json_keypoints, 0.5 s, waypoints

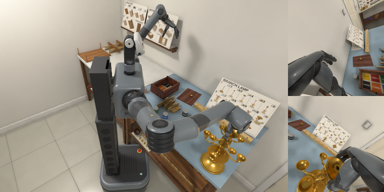R 564 -322 306, 0 2 -100, 83 56 1, 59, tips 17 9 123, 27 88 124, 6 81 124, -13 42 57. L 400 548 496, 0 0 -100, -98 20 0, 96, tips 17 13 122, 29 -106 123, 6 -107 125, -18 -107 121. Base. Camera 40 -809 966, 10 77 -63, 100 -9 5
{"right": {"points": [563.4, -324.5, 426.4, 531.0, -344.4, 306.0, 596.1, -300.4, 306.8], "thumb": [16.7, 9.0, 123.2], "index": [27.3, 87.5, 124.2], "middle": [5.6, 80.7, 123.5], "ring": [-13.5, 42.2, 56.7]}, "left": {"points": [399.2, 548.4, 616.1, 342.9, 559.7, 495.8, 456.6, 536.7, 496.4], "thumb": [16.9, 12.7, 121.9], "index": [29.1, -106.0, 123.5], "middle": [5.6, -106.9, 124.6], "ring": [-18.0, -107.0, 121.0]}, "base": [0.0, 0.0, 0.000]}

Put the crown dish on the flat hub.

{"right": {"points": [563.2, -325.4, 416.3, 536.8, -341.1, 295.9, 589.8, -305.3, 296.6], "thumb": [18.3, 31.8, 120.7], "index": [26.4, 72.8, 123.7], "middle": [5.6, 72.9, 122.2], "ring": [-13.3, 41.4, 57.1]}, "left": {"points": [399.0, 548.7, 616.0, 342.5, 560.0, 495.8, 456.2, 537.0, 496.2], "thumb": [16.9, 12.6, 122.0]}}
